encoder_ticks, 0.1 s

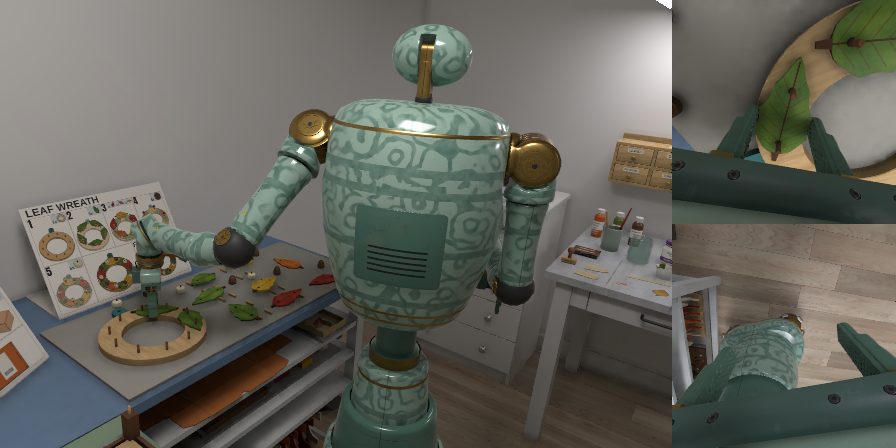R joints 5 3 -12 95 43 -118 52, 362 -196 789, 0 0 -100, 0 -100 0, 110. L joints -39 16 71 87 77 -104 -93, -58 630 839, 0 0 -100, -85 -52 0, 54. Torso joints 427. Base. Camera -1131 -106 1530, 92 22 -33, 25 -97 6
2104,2087,1914,3130,2542,706,2638,110,1608,2235,2859,3033,2929,859,985,54,427,0,0,2048

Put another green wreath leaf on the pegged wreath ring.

2104,2087,1914,3130,2543,705,2638,110,1608,2235,2859,3032,2929,860,984,65,427,0,0,2048
